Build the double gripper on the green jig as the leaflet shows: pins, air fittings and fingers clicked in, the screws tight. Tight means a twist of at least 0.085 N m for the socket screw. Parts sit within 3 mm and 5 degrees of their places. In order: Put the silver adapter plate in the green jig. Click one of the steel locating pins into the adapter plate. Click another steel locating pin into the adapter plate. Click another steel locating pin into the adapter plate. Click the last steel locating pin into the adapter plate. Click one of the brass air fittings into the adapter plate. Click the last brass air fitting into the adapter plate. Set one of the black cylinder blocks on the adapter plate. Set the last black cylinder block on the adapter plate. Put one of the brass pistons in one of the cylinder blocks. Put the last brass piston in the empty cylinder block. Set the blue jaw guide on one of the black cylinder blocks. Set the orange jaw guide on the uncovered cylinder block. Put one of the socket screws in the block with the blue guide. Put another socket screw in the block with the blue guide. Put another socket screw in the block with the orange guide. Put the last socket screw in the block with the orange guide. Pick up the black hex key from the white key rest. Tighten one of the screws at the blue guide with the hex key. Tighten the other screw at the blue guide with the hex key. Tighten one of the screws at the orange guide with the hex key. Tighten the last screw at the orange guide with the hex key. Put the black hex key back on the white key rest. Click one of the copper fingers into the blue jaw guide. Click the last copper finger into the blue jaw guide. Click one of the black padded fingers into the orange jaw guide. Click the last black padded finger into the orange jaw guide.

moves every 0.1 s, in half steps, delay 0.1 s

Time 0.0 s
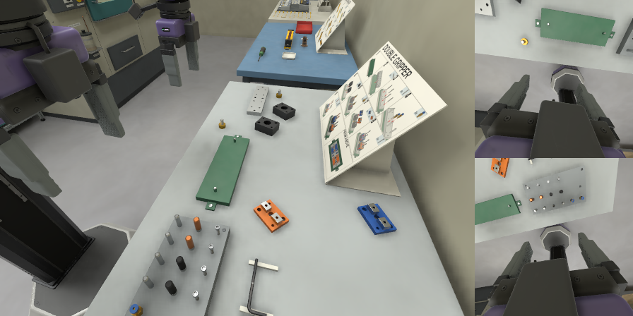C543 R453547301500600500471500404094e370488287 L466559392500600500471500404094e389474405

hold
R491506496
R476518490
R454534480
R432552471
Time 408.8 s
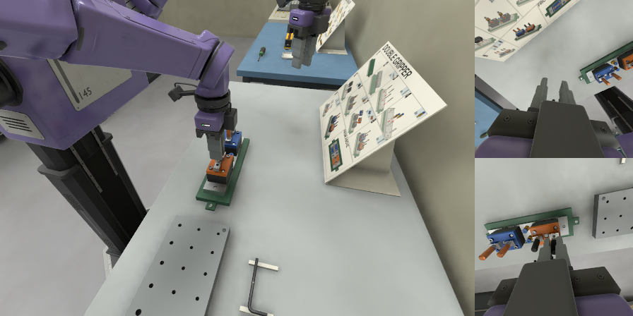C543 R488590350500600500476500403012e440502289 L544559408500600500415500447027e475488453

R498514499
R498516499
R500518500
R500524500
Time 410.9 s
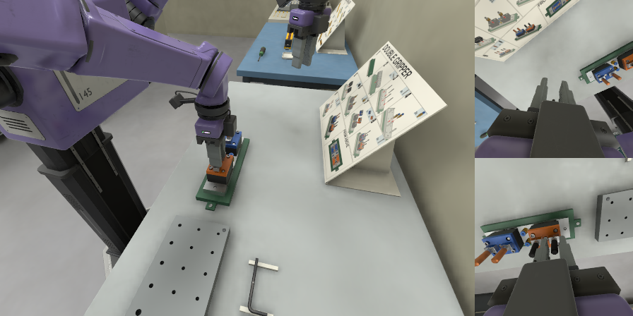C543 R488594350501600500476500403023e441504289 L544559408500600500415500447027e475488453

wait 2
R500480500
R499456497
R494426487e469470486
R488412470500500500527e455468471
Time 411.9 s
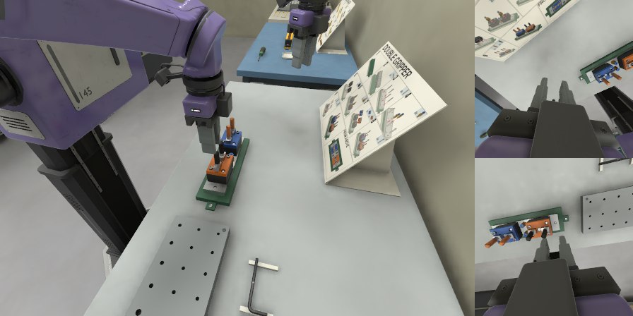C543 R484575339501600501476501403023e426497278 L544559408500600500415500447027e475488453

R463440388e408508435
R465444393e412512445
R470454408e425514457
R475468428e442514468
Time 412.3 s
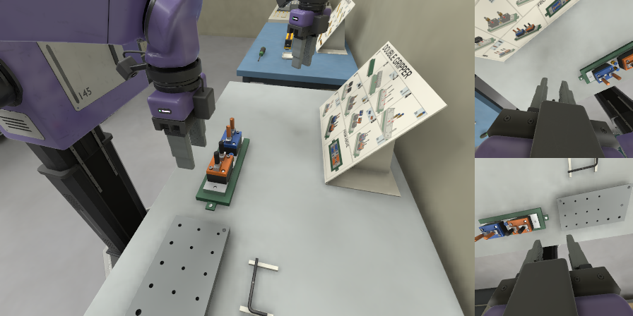C543 R478565321501600501476501403050e411499268 L544559408500600500415500447027e475488453

R483490450e465514480
R490506470e484512487
R497512486
hold
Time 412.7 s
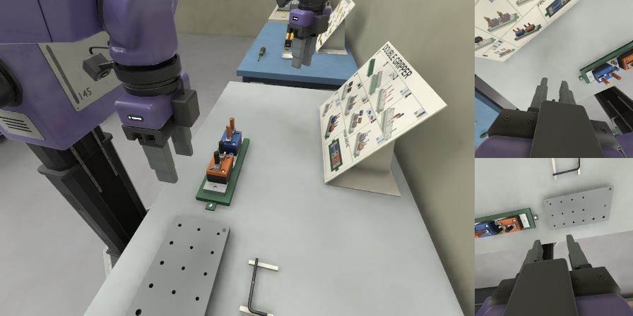C543 R475563313501600501476501403050e406501265 L544559408500600500415500447027e475488453

hold
hold
hold
hold
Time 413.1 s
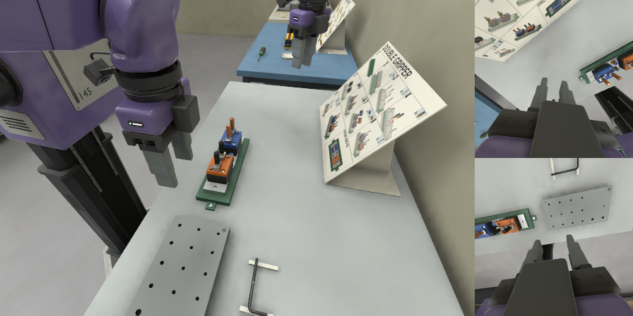C543 R475564312500600500476500403050e406501265 L544559408500600500415500447027e475488453

hold
hold
hold
hold
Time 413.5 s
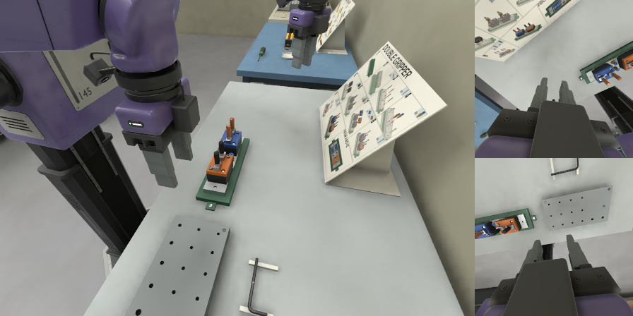C543 R475564312500600500476500403050e406501265 L544559408500600500415500447027e475488453

hold
hold
hold
hold
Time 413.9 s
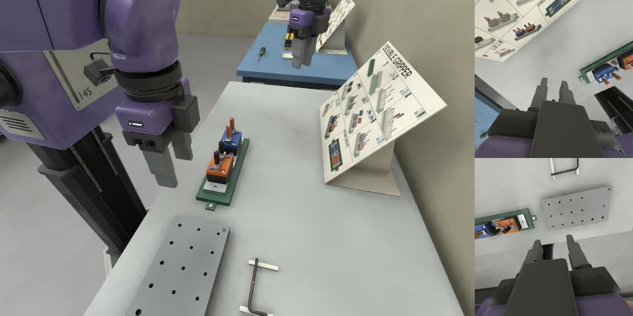C543 R475564312500600500476500403050e406501265 L544559408500600500415500447027e475488453

done
